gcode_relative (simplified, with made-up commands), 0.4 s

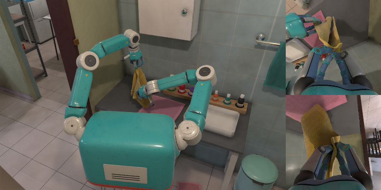R 472 16 165, 57 46 -68, -10 86 51, 1, tips 0 -6 125, 10 0 124, 0 9 125, -7 0 125. L 526 35 343, 23 -6 -97, 2 100 -6, 0, tips 0 -1 120, 13 0 121, 0 -8 117, -7 0 121. Base. Camera -689 -180 1020, 80 12 -59, 13 -99 -3

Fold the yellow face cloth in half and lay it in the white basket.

T1 G91 G1 X-25.8 Y-41.6 Z16.7 A-6.3 B4.2 C6.3 S0.0
T2 G91 G1 X-9.4 Y-6.5 Z-0.5 A0.0 B2.4 C2.3 S0.0
